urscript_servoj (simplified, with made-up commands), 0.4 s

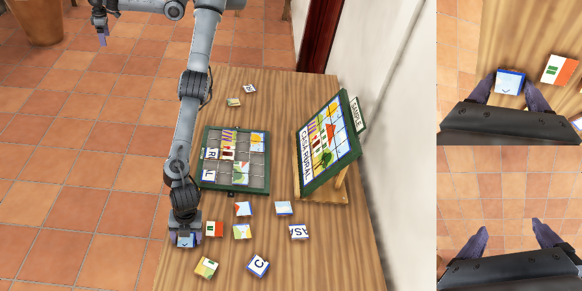R joints 19 1 6 81 -3 -100 -3, 540 -293 945, 0 0 -100, 0 100 0, 94. L joints 16 38 78 34 28 -73 -22, 153 812 858, 0 0 -100, -100 10 0, 67. Torso joints 586. Base. Camera 134 1420 1873, -8 -70 -71, -100 8 3
right: servoj([0.3348, 0.0256, 0.1053, 1.4177, -0.0565, -1.7536, -0.0523])
right: rq_move(0)
left: servoj([0.2803, 0.6711, 1.3546, 0.5969, 0.4829, -1.2662, -0.3905])
left: rq_move(73)
set_torso([0.586])
set_base([0.000, 0.000, 0.0000])

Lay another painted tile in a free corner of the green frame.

left: servoj([0.2813, 0.6755, 1.3545, 0.5878, 0.4791, -1.2630, -0.3877])
left: rq_move(134)
set_base([0.000, 0.000, 0.0003])
